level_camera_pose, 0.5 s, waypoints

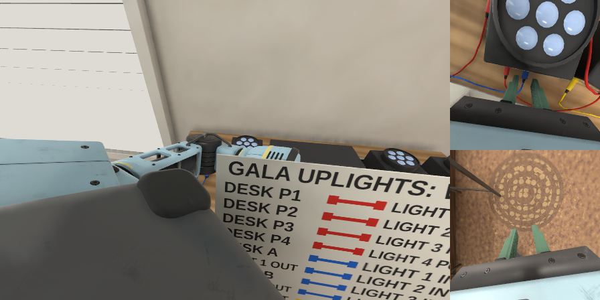R 560 381 -427, 32 95 6, 17 0 -99, 30. L 213 497 270, 0 97 22, 100 0 0, 26. Base. Head 52 40. Camera 578, 0 64 77, 100 0 0
R640595143532595506517500401030 L553624317500597522600500500026 B500500500 E500500

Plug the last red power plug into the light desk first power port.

L553601328501600500600499500026
